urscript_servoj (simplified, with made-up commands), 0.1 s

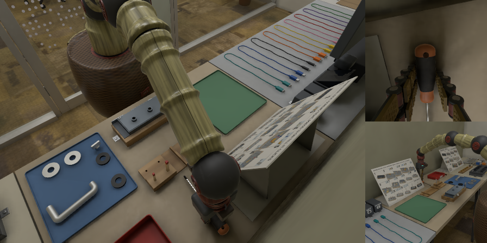R joints 25 59 13 43 6 65 -9, 776 -323 850, 3 10 -99, -33 -94 -10, 31. Torso joints 192. Base. Camera 826 -517 1479, -39 50 -77, 80 60 -1
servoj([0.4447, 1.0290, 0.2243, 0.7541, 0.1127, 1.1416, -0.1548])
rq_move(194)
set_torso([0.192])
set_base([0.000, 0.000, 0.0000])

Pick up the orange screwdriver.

rq_move(212)
set_base([0.000, 0.000, -0.0001])
